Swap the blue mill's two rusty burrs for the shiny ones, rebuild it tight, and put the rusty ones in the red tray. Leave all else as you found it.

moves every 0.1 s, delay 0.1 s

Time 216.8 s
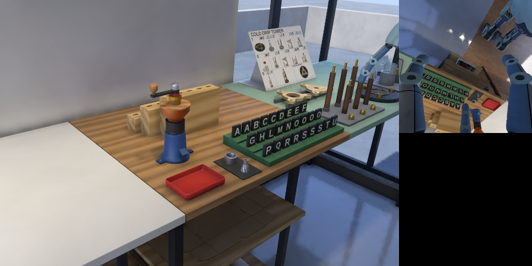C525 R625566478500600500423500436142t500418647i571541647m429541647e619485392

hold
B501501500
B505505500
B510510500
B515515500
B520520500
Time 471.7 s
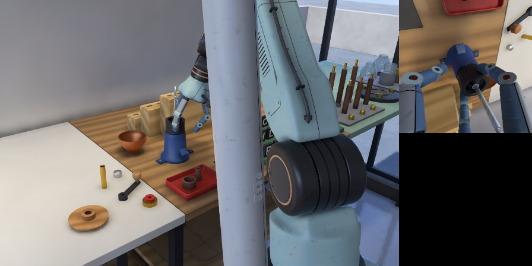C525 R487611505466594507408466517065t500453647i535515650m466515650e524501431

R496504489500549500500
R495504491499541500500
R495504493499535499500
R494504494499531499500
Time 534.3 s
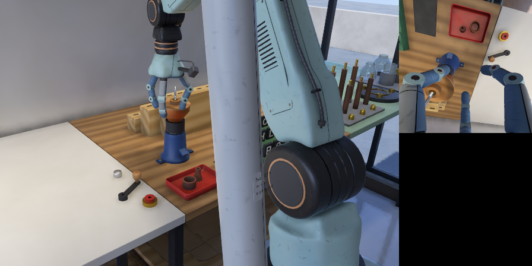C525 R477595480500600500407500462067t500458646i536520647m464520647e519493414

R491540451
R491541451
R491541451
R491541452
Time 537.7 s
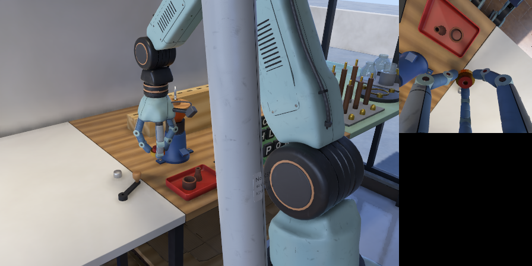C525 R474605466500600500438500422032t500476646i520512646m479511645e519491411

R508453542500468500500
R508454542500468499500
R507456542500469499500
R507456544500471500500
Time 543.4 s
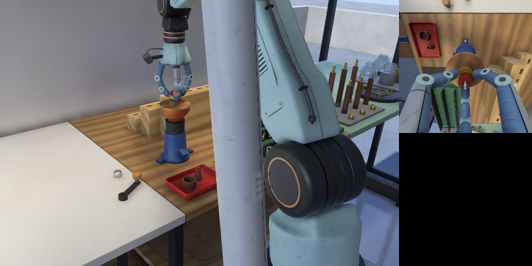C525 R482587506500600500504500600032t500476646i520512646m479512646e517502429

R499501500500560500500
R499501500501561500500
R500501500501561500500
R500501500500561500500
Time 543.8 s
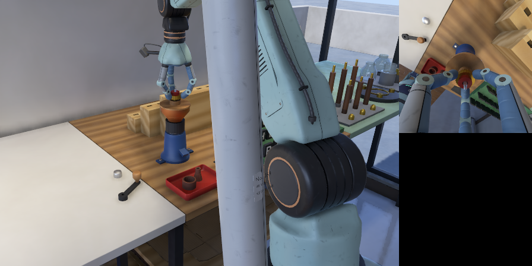C525 R482587506500600500581500559032t500476645i520512646m479512646e517502429

R500501500500560500500
R500501500500560500500
R499501500500561500500
R499501500500561500500
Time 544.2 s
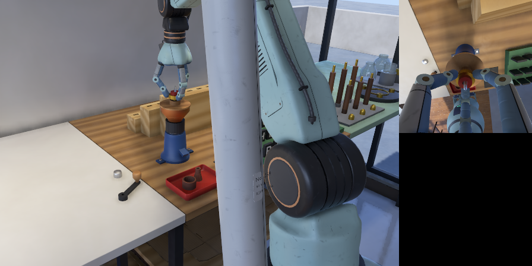C525 R482587506500600500597500474032t500476645i521512646m479512646e517502429

R500501500501557500500
R500501500500535499500
R500501500500513499500
R500501500500502500500
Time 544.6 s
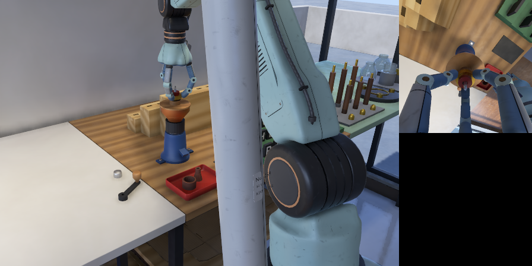C525 R482587506500600500561499421032t500476645i521512646m479512646e517502429

R500501500
hold
Rt500508497i486494494m511493495
hold
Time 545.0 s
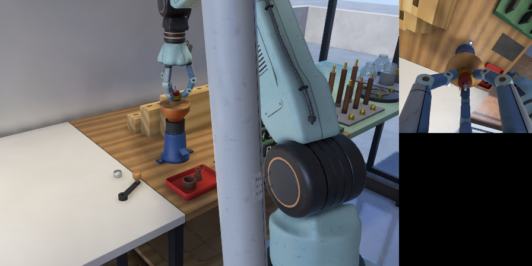C525 R482587505500600500560500420032t500476645i520512646m479512646e517502429

hold
R500501500500499500500t500504499i493496498m506497498
R500501500500494500500t500501500i500499500m501500500
R500501500500474500500t500498500i502501500m498501500
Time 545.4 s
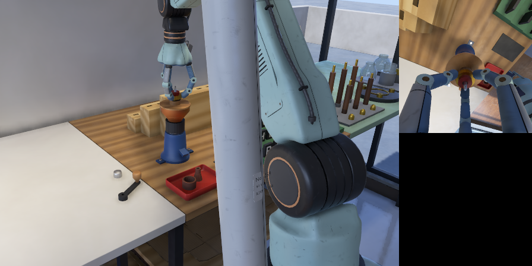C525 R482587505500600500563500422033t500475646i521513646m478511646e517502429

R499502500500453500500t500496500i503501500m497502500
R499501500500442500500
R500500500500440500500t500499500
R501500500499440500500i502501500m499501500
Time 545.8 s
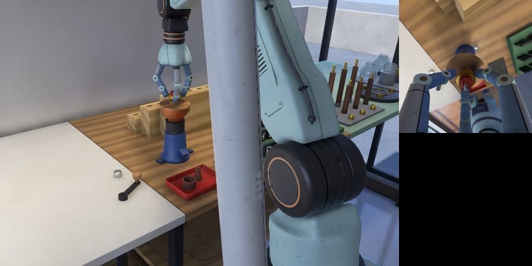C525 R481588505500600500599500488039t500472646i523514646m476513646e517502429

R500500500499439500500t500499500m499501500
R500500501500439500500i502501500m499501500
R500500500500441500500m499501500
R500500500500440500500
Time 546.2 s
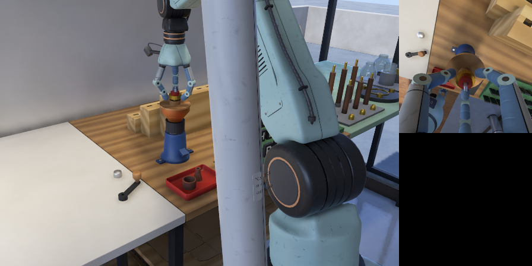C525 R482588506500600500571500570042t500471646i525515646m475514646e517502429

R500500500499439500500t500499500
R500500500499440500500i501500500
R500500500500439500500
R500500500500441500500
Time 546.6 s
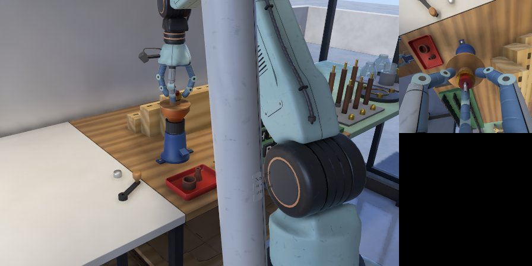C525 R482588506500600501488499599044t500470646i526515646m474514646e517502429

R500500500499441500500t500500501m499501501
R500500500499439500500
R500500500500440500500
R500500500500440500500
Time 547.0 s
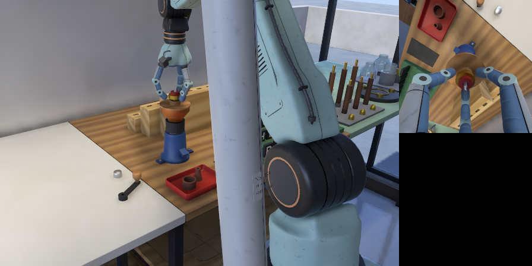C525 R482588506499600500415499553045t500470647i527515646m473515647e517502429

R500500500500440500500
R500501500500439500500
R500500500500439500500
R500500500500440499500
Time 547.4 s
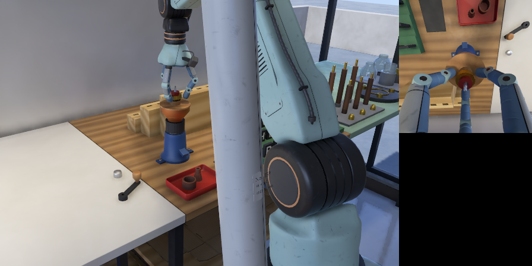C525 R482588506499600500406499467045t500470647i527515646m473515647e517502429

R500500500500440499500
R500500500499440500500
R500500500499439500500
R500501500500440500500
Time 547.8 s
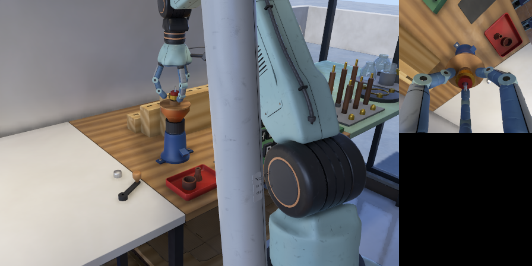C525 R482588506500600499468499405045t500470647i527515646m473515647e517502430

R500500500500445500500
R500500500500464500500
hold
hold
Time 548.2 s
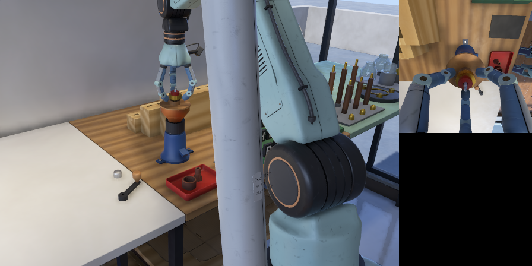C525 R482588506500600500520500402045t500470647i527515646m473515647e517502429

R500500500500500500500
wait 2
R500500500500501500500t500506500i496498500m505497500
R500500500500502500500
R500500500500503500500t500506500i496498500m505497500
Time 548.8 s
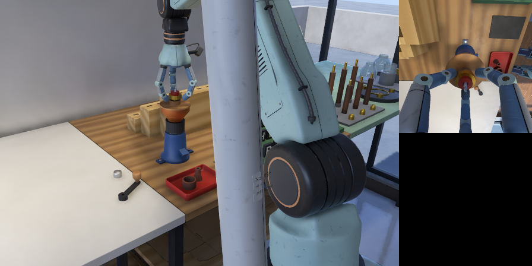C525 R482588506500600500519500402038t500474647i524514646m476514647e517502429

R500500500500507500500i496498500m505497500
R500500500500524500500t500500499i496498500m505497499
R500500500500544500500t500504498i498499499m503498498
R500500500501556500500t500508497i493497497m507495496
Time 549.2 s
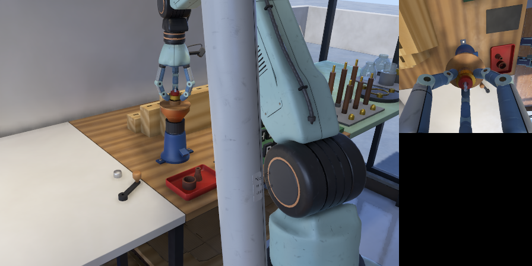C525 R482588506500600499483500401034t500475647i522512647m479512647e517502430

R500500500501559500500t500513496i488494494m512492494
R500500500500561500500t500513495i486493493m514491493
R500500500500561500500i486493494
R500499500501560500500
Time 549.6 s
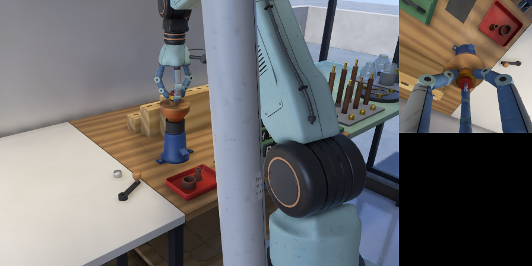C525 R482588506500600500413500451031t500477647i521512646m480512646e517502429

R500499499501559500500
R500500499500561501500
R499500500500560501500
R499499500500560500500
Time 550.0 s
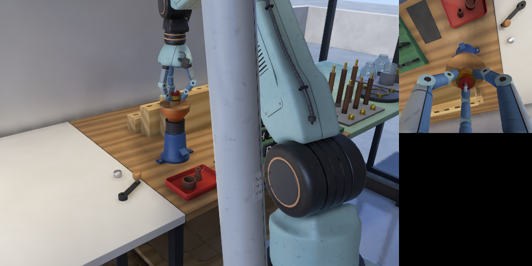C525 R482588506500600500407499537031t500477647i521512646m480512646e517502429

R499499500500560500500
R499500500501560500500
R500499500501561500500
R500499500500561500500
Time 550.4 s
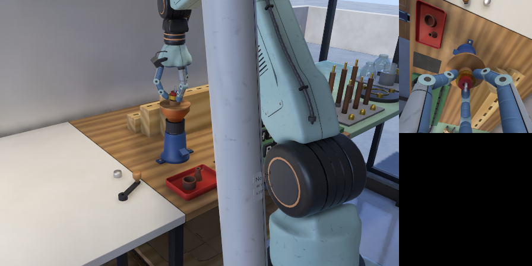C525 R482588505500600500471500596031t500477647i521512646m480512646e517502429

R499500500500561500500m513490494
R499500500501561500500
R500499500501560500500
R500499500501559500500
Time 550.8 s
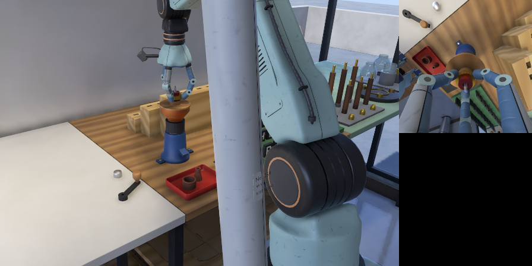C525 R482588505500600500557500582031t500477646i521512646m479512647e517502429

R500500501500561500500
R500500500500560500500
R500500500501561500500
R500500500501559500500
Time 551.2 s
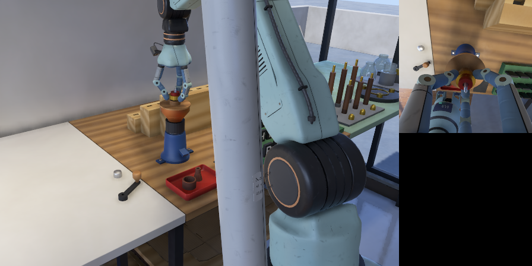C525 R482588506500600500600500506031t500477646i521512646m479512647e517502430

R500499500501560500500
R500500500500560500500
R500500500500555500500
R500499500500534500500
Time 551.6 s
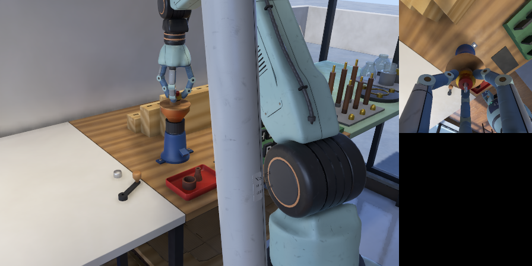C525 R482588506500600499569500428031t500477646i521512646m479512647e517502430

R500499500500513500500
hold
hold
hold
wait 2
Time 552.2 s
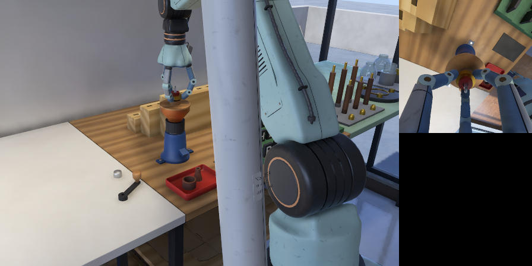C525 R482588506500600499560500420031t500477646i521512646m479512647e517502430

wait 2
R500499500500499500500t500506498i494496497m507495497
R500499500500494500500t500499500i499500500m501500500
R500499500500475500500t500498500i502501500m498501500
R500499500500454500500t500496500i504502500m497502500
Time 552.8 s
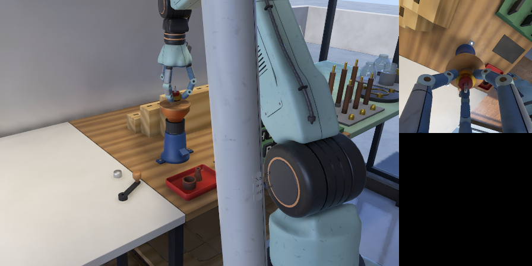C525 R482588506500600499572500431035t500475647i522514646m477512647e517502430

R500499500500443500500t500494500i505502500m495503500
R500500500500441500500i505502500m496503499
R500500500500439500500i502500501m498502500
R500500500500439500500m500501500
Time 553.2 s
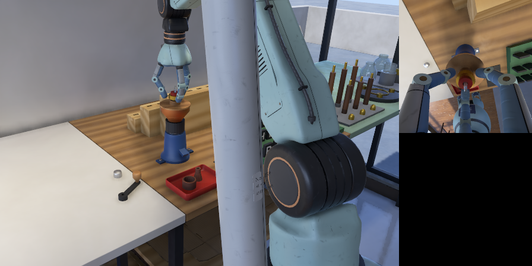C525 R482588506500600500599500512046t500469647i527516647m473515647e517502429

R500500500500441500500
R500500500499440500500
R500500500499441499500
R500501500500439500500
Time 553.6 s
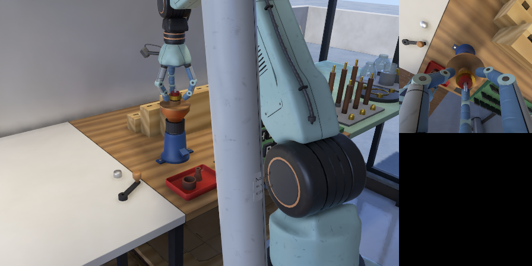C525 R482588506501600500553500585045t500469647i527515647m474516647e517502429

R500501500500440500500
R501500500500441500500
R500500500499439500500
R500500500499439500500
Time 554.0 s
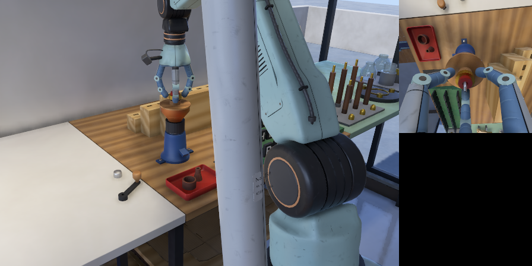C525 R482588506500600500467500594045t500469647i527515647m474516647e517502429

R500500500500440500500
R500500500500439500500
R500500499499441500500
R500500500499440499500
